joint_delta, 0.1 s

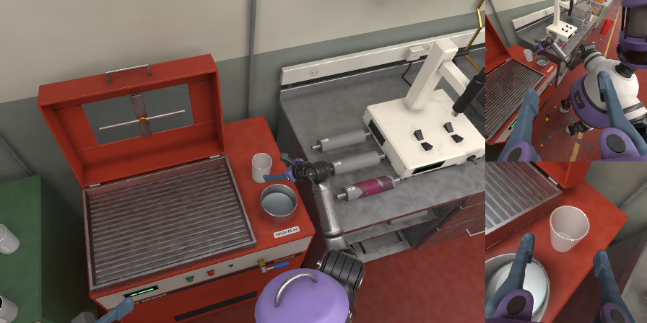R joints -6 24 56 110 -133 80 -27, 378 -635 119, 75 -14 -65, -19 -98 0, 100. L joints 97 31 -42 90 -39 90 -1, 356 78 592, -36 -80 -47, -90 18 40, 100. Torso joints 290. Camera 144 120 1314, 25 -50 -83, -88 -47 2

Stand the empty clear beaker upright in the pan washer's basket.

R531503451433472445486500
